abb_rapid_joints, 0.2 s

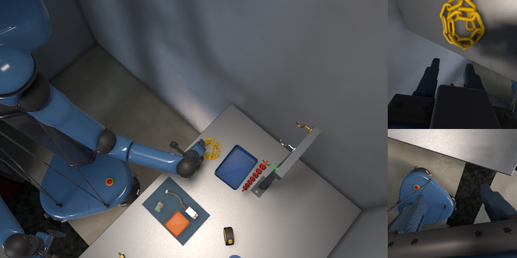R joints -32 10 93 5 -95 154, 449 36 108, 7 14 -99, 86 -52 -1, 94. L joints 59 14 76 -40 -88 -32, 185 671 92, -54 35 -77, 28 -78 -55, 45. Torso joints 780. Base. Camera 586 552 1424, -34 9 -94, 25 97 0
T_ROB_R: MoveAbsJ [-31.9,9.9,93.2,4.6,-95.3,153.9], vmax, fine, tool0;
T_ROB_R: g_MoveTo 94.0;
T_ROB_L: MoveAbsJ [59.2,13.6,76.4,-39.8,-88.4,-31.9], vmax, fine, tool0;
T_ROB_L: g_MoveTo 44.8;
Set_torso [780.3];
Set_base [0.0,0.0,0.0];

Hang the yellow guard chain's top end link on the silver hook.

T_ROB_L: MoveAbsJ [59.9,15.1,72.0,-41.8,-85.9,-53.0], vmax, fine, tool0;
Set_base [-0.1,0.1,0.0];
